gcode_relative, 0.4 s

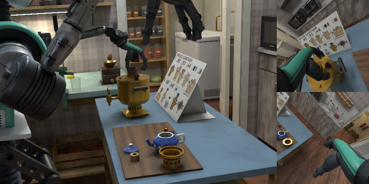R 366 -470 468, 1 0 -100, 100 1 1, 96, tips 15 -12 123, 21 106 124, 4 106 125, -13 107 122, -28 104 102. L 607 282 247, 1 0 -100, -100 -8 -1, 62, tips 15 -9 125, 24 -86 125, 6 -86 125, -10 -40 66, -22 -39 60. Base. Camera -4 -1128 546, 39 88 -26, 91 -41 -5

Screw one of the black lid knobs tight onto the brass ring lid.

T2 G91 G1 X0.4 Y0.6 Z-10.3 A-0.2 B0.0 C6.0 S34.3
T2 M100 (thumb) 0.0 -11.5 0.1
T2 M100 (index) 0.0 6.9 0.0
T2 M100 (middle) 0.0 8.4 0.1
